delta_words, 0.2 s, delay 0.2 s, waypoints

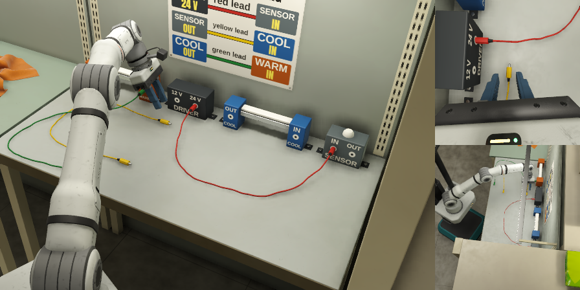R -143 839 1282, 41 90 -13, -32 0 -95, 32. Camera 917, 2 61 79, 100 -4 0

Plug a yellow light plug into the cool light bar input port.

R right 5 near 6 cw 6
